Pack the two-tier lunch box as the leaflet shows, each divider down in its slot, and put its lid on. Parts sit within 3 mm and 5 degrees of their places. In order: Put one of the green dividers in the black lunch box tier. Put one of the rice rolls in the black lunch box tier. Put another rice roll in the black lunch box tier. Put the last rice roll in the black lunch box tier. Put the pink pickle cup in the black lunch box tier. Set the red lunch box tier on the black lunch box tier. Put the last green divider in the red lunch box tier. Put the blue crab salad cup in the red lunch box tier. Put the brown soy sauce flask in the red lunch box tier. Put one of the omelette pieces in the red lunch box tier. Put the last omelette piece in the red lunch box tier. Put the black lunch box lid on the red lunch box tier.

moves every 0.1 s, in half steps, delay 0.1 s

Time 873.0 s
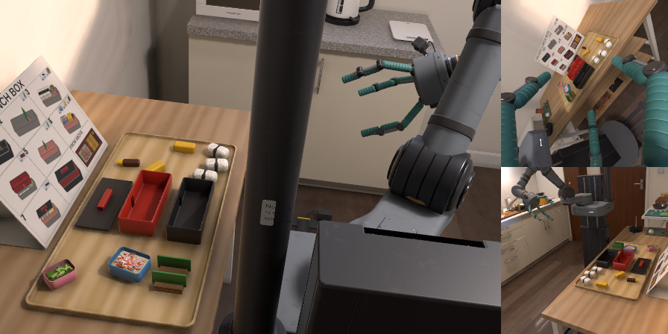C536 R566634491416551519531516594128e603559438

hold
B501500503
B503500510
B505500520
B508500530
B511499540
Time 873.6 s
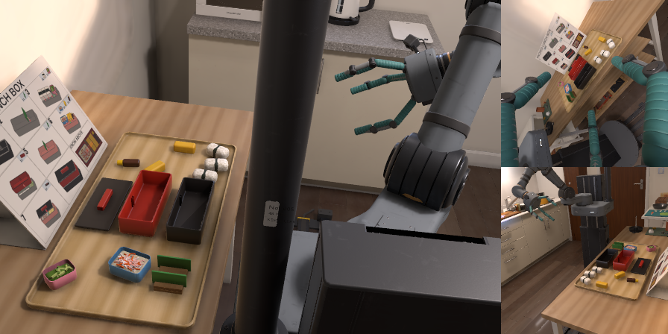C536 R559634493415551515526516595128e599559442

B514499548
B517499556
B519497563
B520496569
B521495573
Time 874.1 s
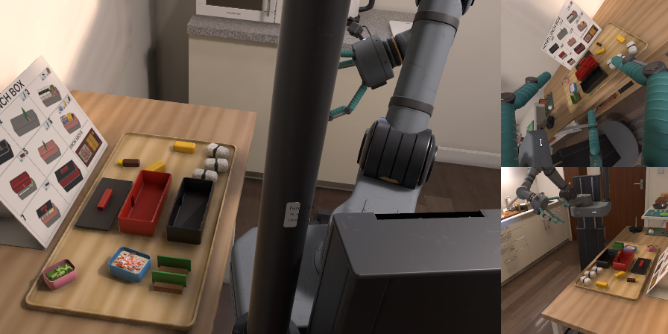C536 R530634500414551495504516599128e580559459

B522494577
B523492579
B522490580
B522489580
B520488578
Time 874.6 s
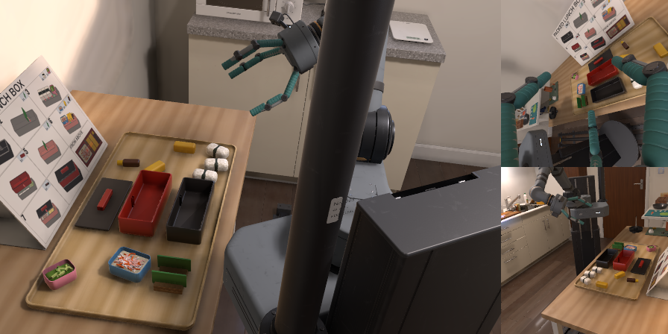C536 R493634499419551470475517595128e552559475

B519488574
B517488570
B514487565
B512488559
B510490551
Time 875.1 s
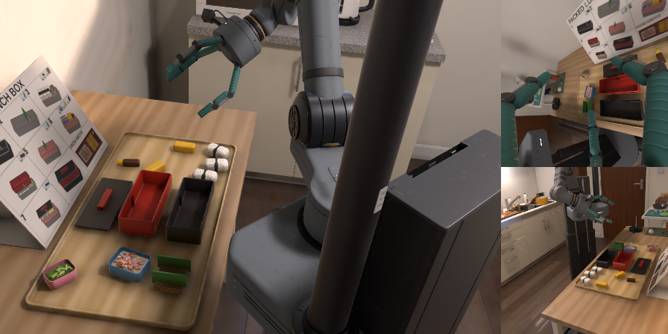C536 R465634489430551450451517586128e529559481

B508492543
B506493534
B504494524
B502497514
hold
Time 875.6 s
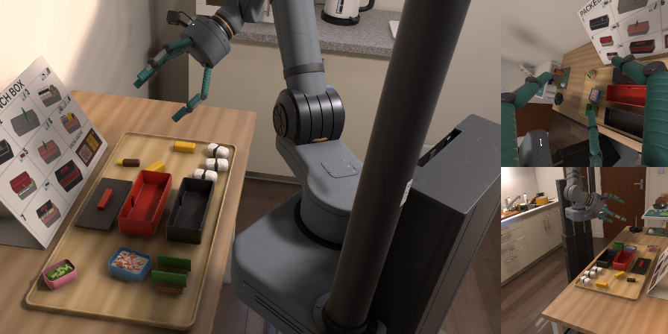C536 R455634482436551443442516580128e520559482

hold
hold
hold
hold
hold
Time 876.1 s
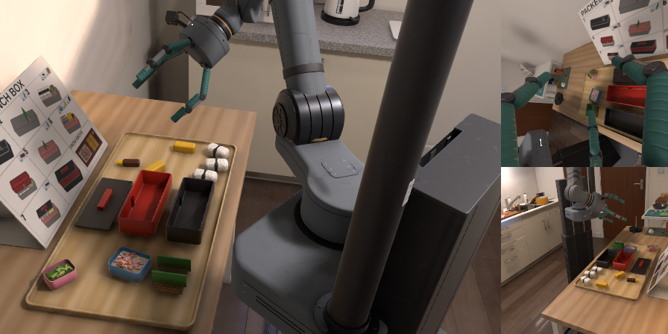C536 R454634482436551443442516580128e519559482

hold
hold
R500502497501500499500
R496504493503498497500
R493506487503496494500
R490510482504494493500e476496485
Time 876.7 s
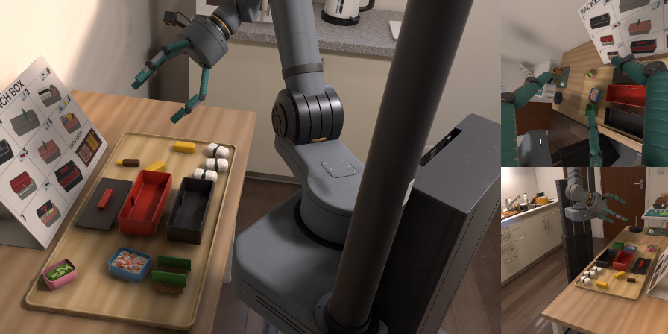C536 R454635480438553442441517579128e518558480

R488514478506494491500e468496478
R488516472505492489500e468494472
R488516469508492486500e465492467
R490518468511490486500e464490460
R491520461511490486500e461490454
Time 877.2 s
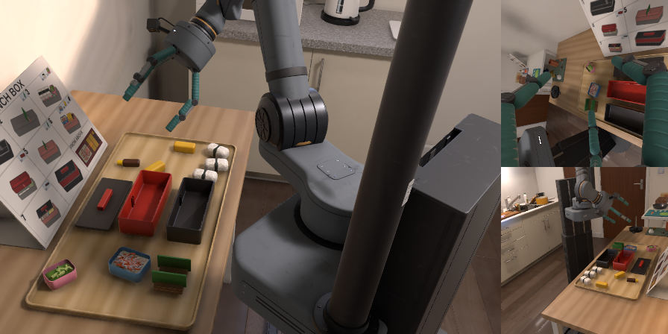C536 R451639474447562442438518576128e511557475

R491520458512490484500e459490447
R492520456515488484500e461488440
R498520453517488483500e462488436
R502518452518488481500e465488427
R503518450518488481500e469490423
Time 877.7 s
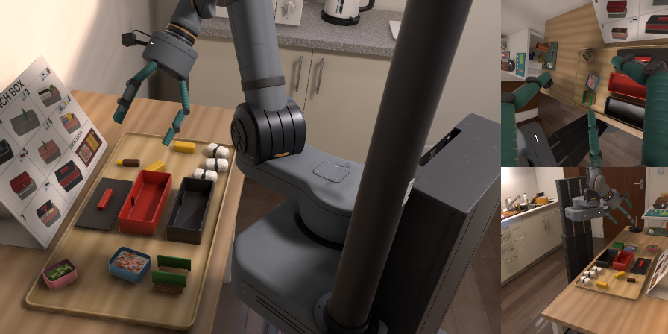C536 R450645461464577448433518572128e498554456

R508516449519488483500e473490418
R513514452519490483500e479488416
R519512454522490483500e486488414
R522510457524488484500e493490412
R525506460522488485500e498492412
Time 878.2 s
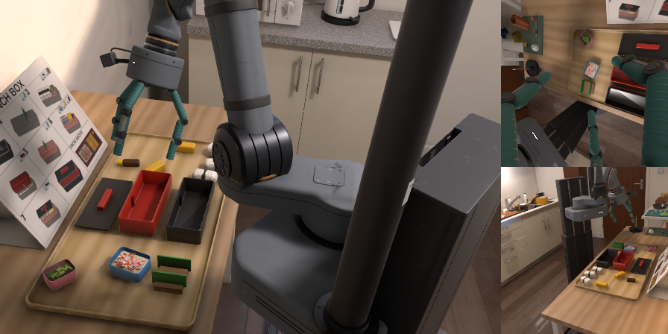C536 R453648449480589460429515569128e494551438

R528504463521490487500e504492415
R531502466521490487500e508492419
R532500470522490488500e514490422
R533498474521492490500e518492426
R534494477520492491500e521494432
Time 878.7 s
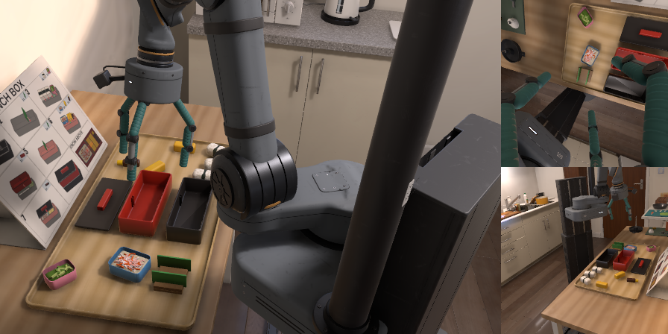C536 R462649439493598480424508565128e497548411

R532494481518492493500e524496437
R529494487517494494500e524498446
R528494491514494494500
R524492493513494496500
R520494494511496497500
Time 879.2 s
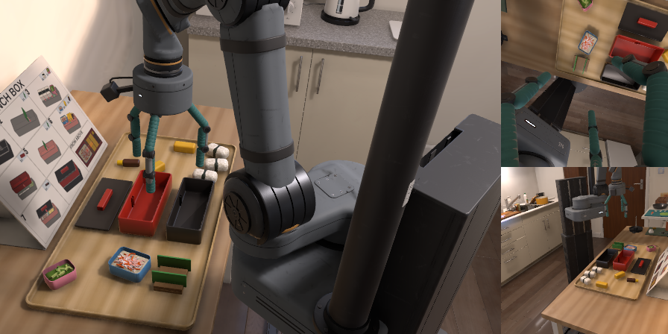C536 R470647435498600494421502561128e504547397

R518494495508498497500
R515496495506498497500
R508496500504498499500
hold
R501500499
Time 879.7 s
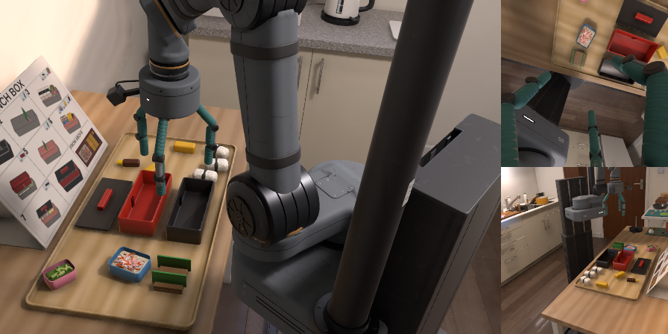C536 R473646434499600500420500560128e507546393

hold
hold
hold
R500502500e500508497
R500510500e500514500
R500520500e501524499
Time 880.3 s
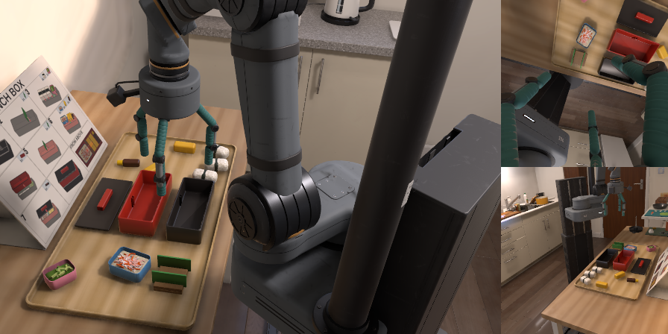C536 R473647434500600500420500560128e507547393

R499532501e501534499
R499542501e501546499
R500552500e500550500
R501558499501500499500e497548503
R500550500e499542501
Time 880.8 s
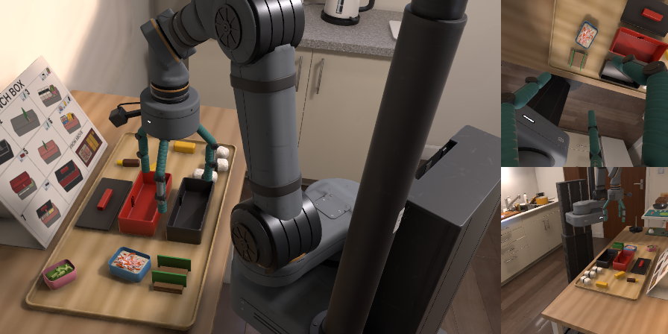C536 R473659434500600500420500560128e507559393

R500538500e500536500
R500532500e501532499
R500530500e501530499
R500528500e500528500
R500528500e500528500
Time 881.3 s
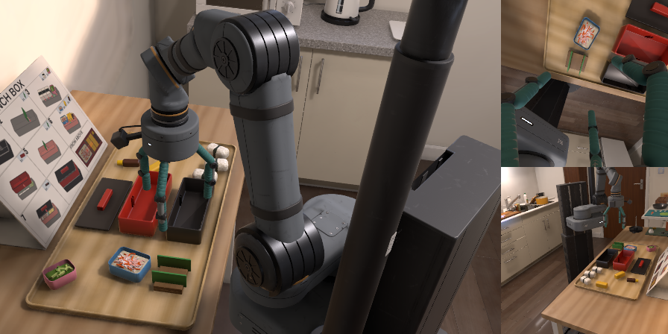C536 R473669434500600500420500560128e507568393

R500528500e500528500
R500528500e500528500
R500530500e500528500
R500528500e500528500
R500526500e501528499
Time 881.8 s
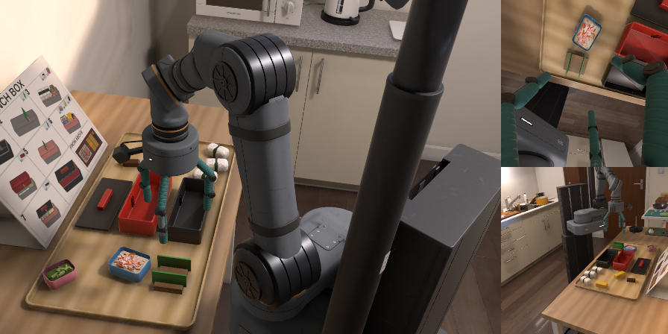C536 R473676434500600500420500560128e507574393

R500526500e501528499
R500528500e500528500
R500528500e500528500
R500528500e497528500
R500530500e500534497
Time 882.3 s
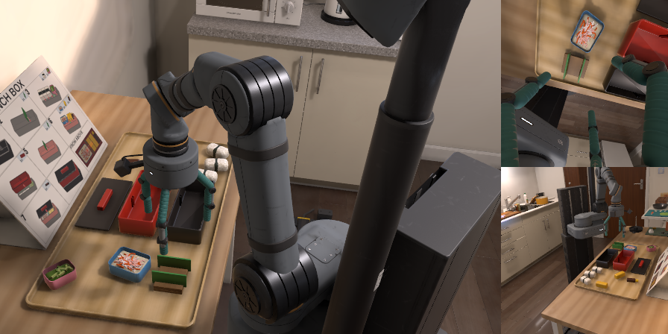C536 R473683434500600500420500560128e507582393

R499528501e504540496
R500518500e503528497
R501506499
hold
hold
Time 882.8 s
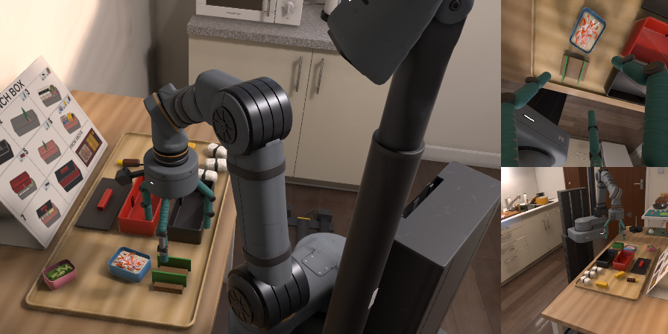C536 R473688434500600500420500560128e507589392

hold
R500502500500500500460
R500504500500500500460
R501508499500500500460
R501508499500500500460
R500510497500500500460
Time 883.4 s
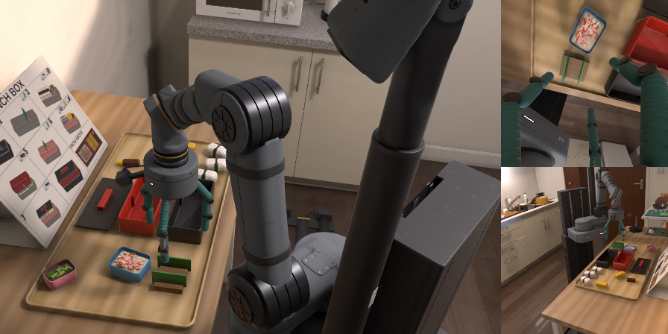C536 R473689434500600500420500560112e507589393

R500510497499500501460
R501512499499500501460
R501512499500500500460
R501512496500500500460
R500512497501500501460
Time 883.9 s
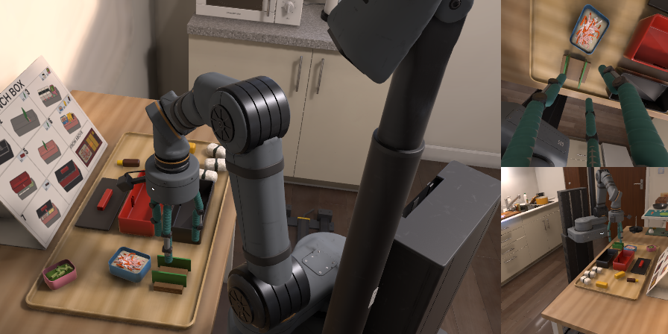C536 R474692433500600499420500560067e506589393

R501508499501500501464
R501506499500500500500
R501506499
hold
R500502500
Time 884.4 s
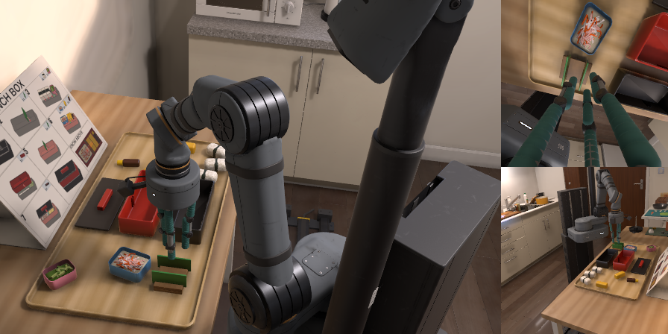C536 R474694433500600500420500560027e506590394

hold
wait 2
R499512501
R497524500501498499500
R499532499
R500534500
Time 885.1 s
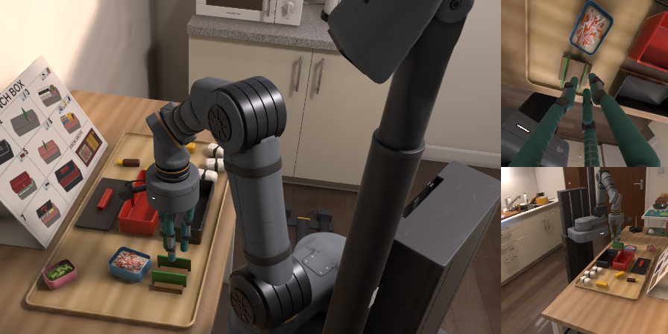C536 R473698433500600500419500559027e504591395

R500530500
R500520500
R500510500
hold
hold
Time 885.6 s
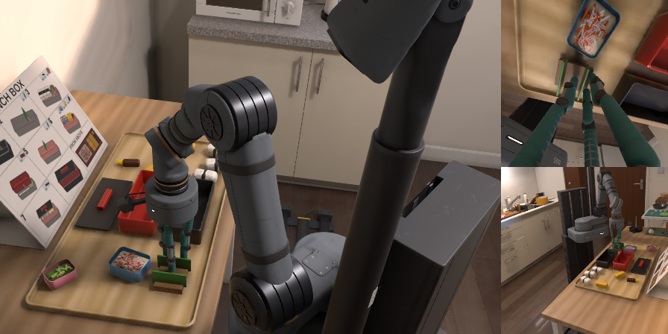C536 R473704433500600500419500559027e503592398

R500500500500500500473
hold
hold
hold
hold
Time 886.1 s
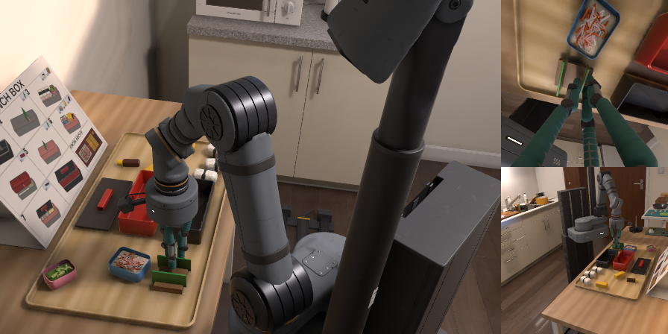C536 R473704433500600500419500559010e503592398

hold
hold
hold
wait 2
R500482500
R500464503500498500500
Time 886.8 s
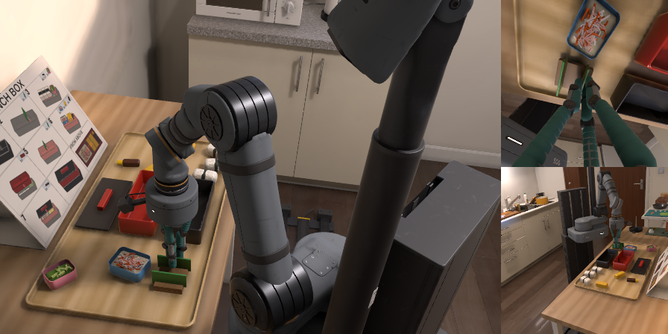C536 R473703433500600500419500559009e503591397

R503450517503496500500
R505448535504492501500
R507460565507488501500
R509476592510484501500
R509488606511482500500
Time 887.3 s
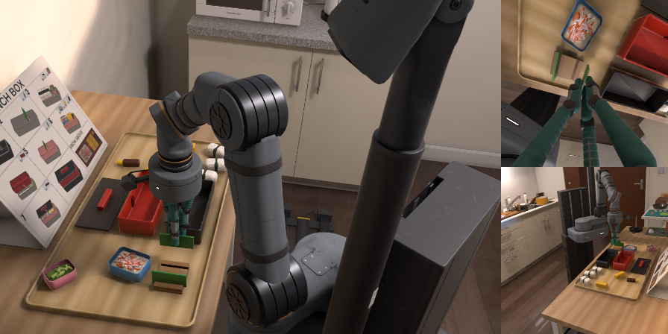C536 R475691443499600505415496553009e505590398

R510490607513484498500
R512490606514484500500
R512490606514482503500
R512492600513482501500
R510498590511486503500
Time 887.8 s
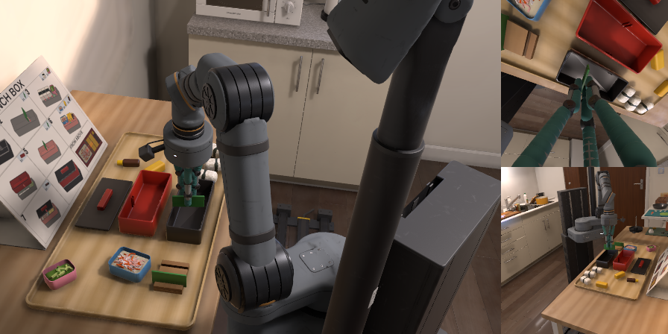C536 R478688472497599515407491537009e502592413

R505510564510490501500
R503516534507494501500e500512517
R500512511e501512504
hold
hold
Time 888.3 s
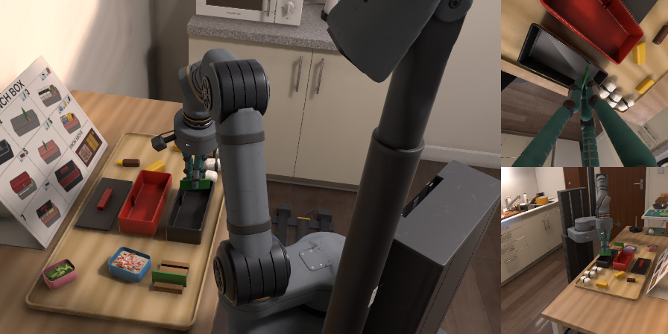C536 R479691484495598520405489530009e502595418

hold
R500506503499498499500
R500512503
R500516503
R500514500501502499500
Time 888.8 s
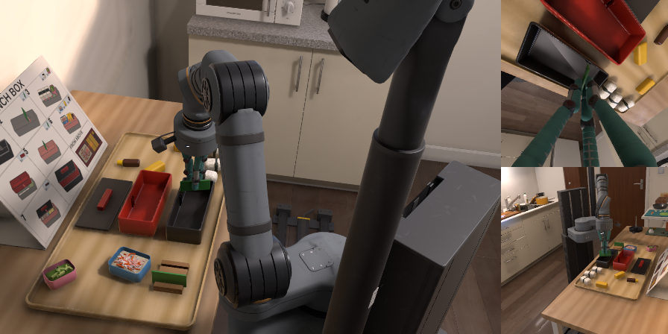C536 R479693485495598520405490529009e501595420

R500510500501506499500
R499508499500512500500
R500510500500524500500
R500508500500532500500
R497506500501534501500
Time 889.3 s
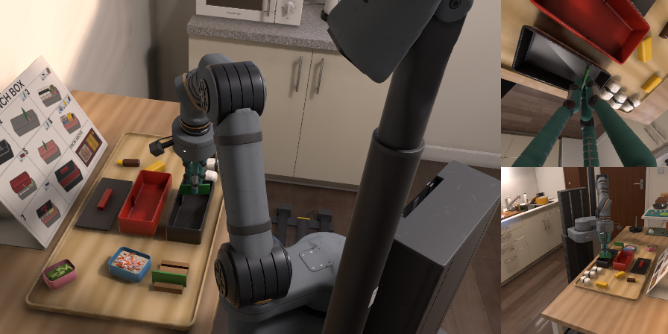C536 R479696485499598521410490542009e499596421

R499508501500530500500
R500508500500518500500
R500506500
hold
R500502497
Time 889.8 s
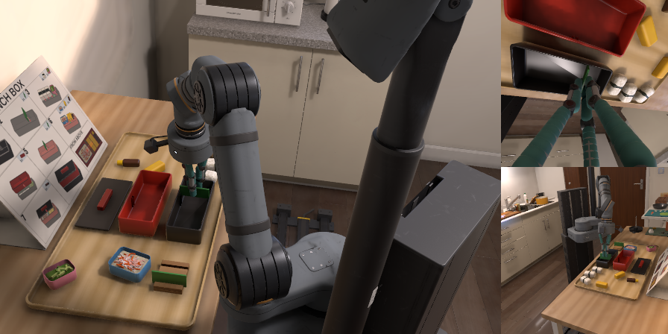C536 R479697485502598521419490557009e498597421

R500504497
R499504496
R500504497493500502500
R500504500487500502500
R502504507482500502500
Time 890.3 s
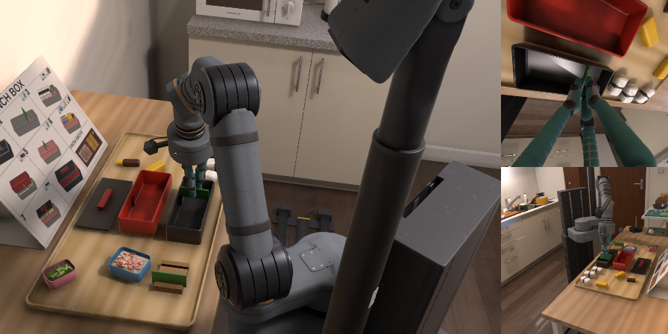C536 R479698484502598518419491558009e498598423

R500504508476500502500
R500504508477500503500
R499506507483500503500
hold
R500502500499500501500
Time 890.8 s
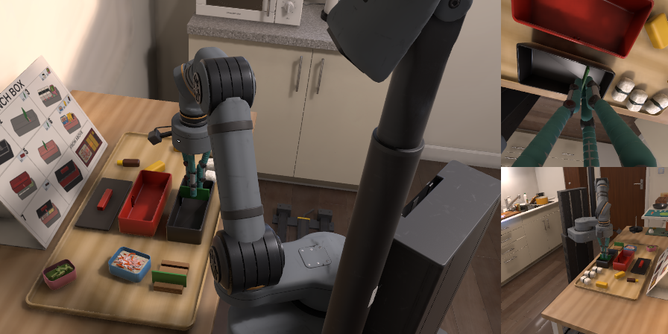C536 R479699486500600501419500558009e497600434

hold
hold
R501514501
R500526500
R500528500
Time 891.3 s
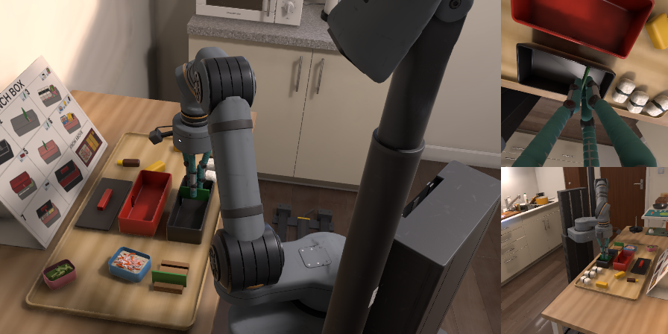C536 R479701486500600500419500558009e496602436

R500522500500500500510
R500512500
hold
hold
hold
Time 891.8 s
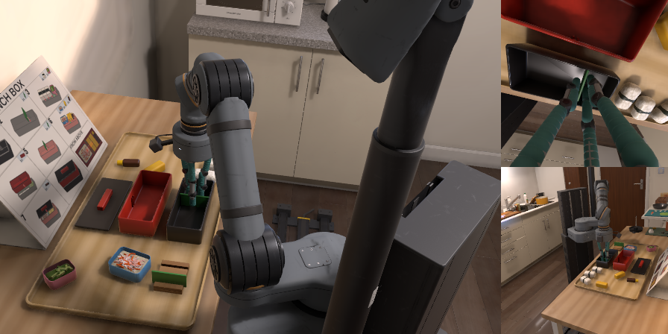C536 R479705486500600500419500558019e496603437

hold
R501486501
R501468501
R500452500
R500448500
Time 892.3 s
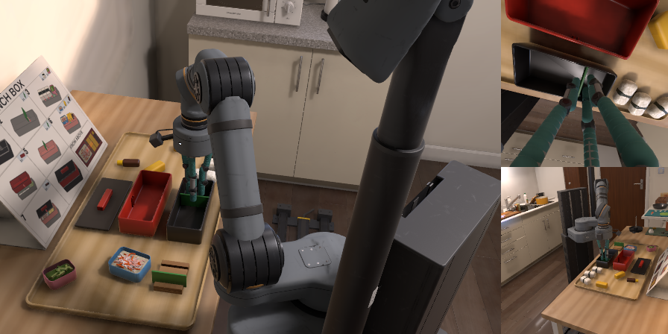C536 R479700486500600500419500559019e496601436

R503460511503500503500
R509474528504498507540
R515488551507496513500
R523496575510496518500
R527498587513496521500
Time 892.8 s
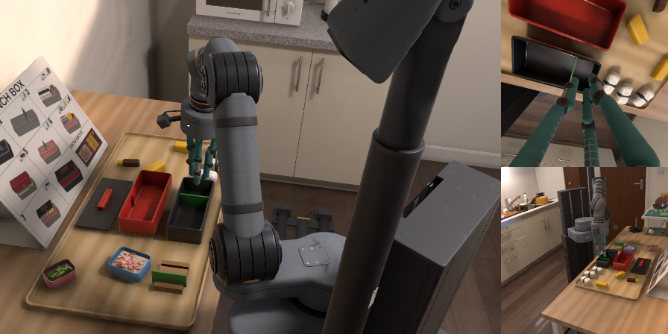C536 R482692497491599506418489556033e501599438

R530498593515494522500
R531500594515494522500
R530500596516494524500
R530500596516494524500
R530500596516494524500
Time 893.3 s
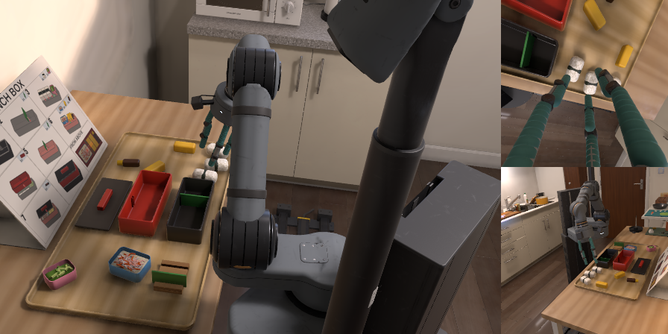C536 R490692522470594517420465548059e511604453

R524502590515496522500
R518508579514496520500
R507514554510496515500e522540535
R498516531506498508500
R495510511504500504500
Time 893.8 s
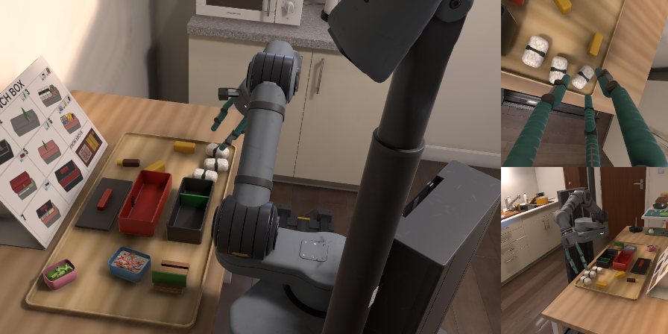C536 R494694540456586524424450542059e519613466

hold
hold
R500500500
R499502501
R493510504
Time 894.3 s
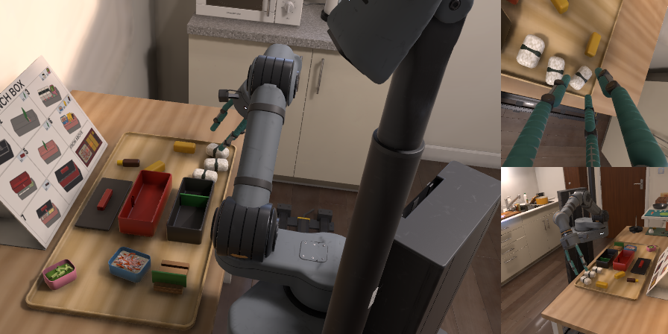C536 R494695540455586525425448541059e519613466

R486520509
R482530510500498500500
R482532510
R486526509
R489518506
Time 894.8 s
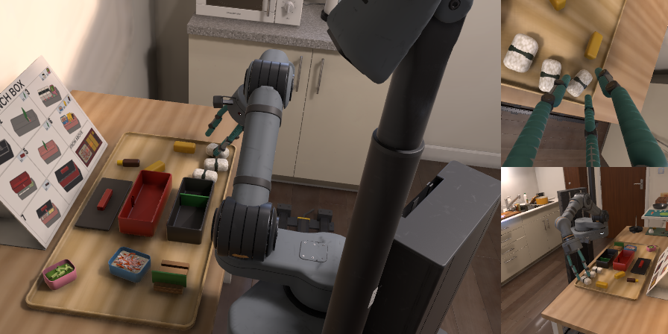C536 R490702542455586524424449541059e517617470

R494510503
hold
hold
R500500500500500500482
hold
R500500500
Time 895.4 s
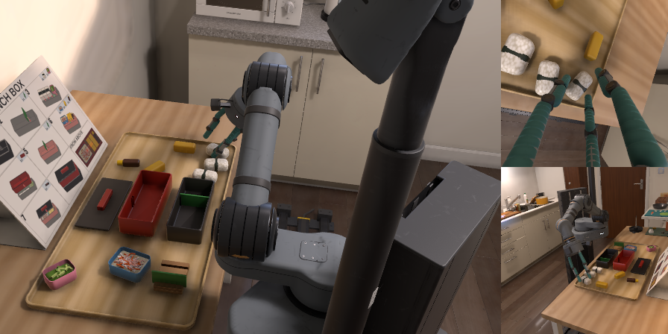C536 R489703543455586525424448540054e517618470

hold
hold
hold
hold
hold
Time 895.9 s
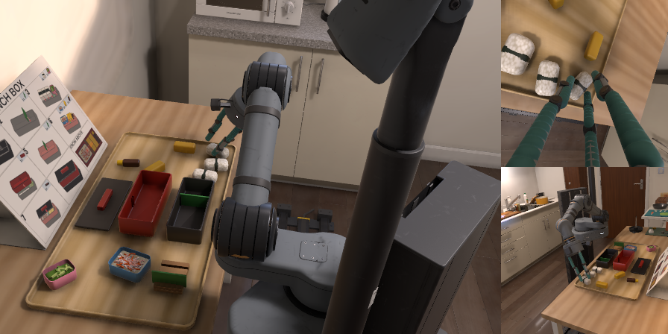C536 R489703543455586525424449540041e517618470

R500484500
R499466496
R498452479500496500500
R492450456499492501500
R489458431500490500500
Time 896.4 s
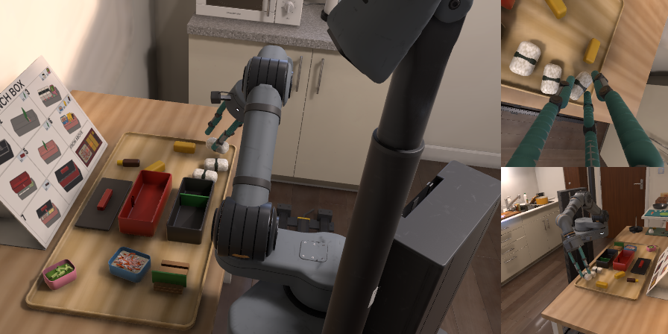C536 R489695540454586524424448539041e516614467

R486472411500488500500
R481482401500486500500
R481486401497484500500
R483486400497484500500
R484486401497486500500
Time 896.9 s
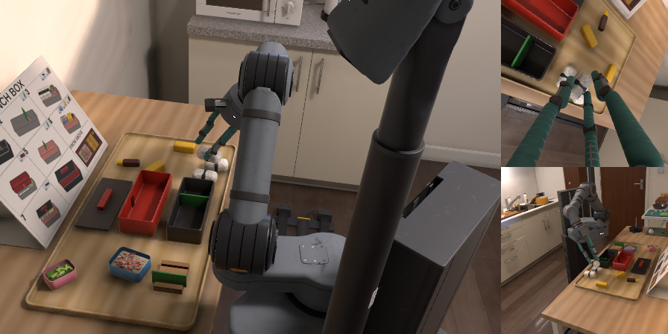C536 R484688513451585518420448528041e514602445

R483486400497486500500
R483486400499484499500
R483486400499484499500e499478426
R483486400497486500500e500480428
R484486398496486499500e499478429
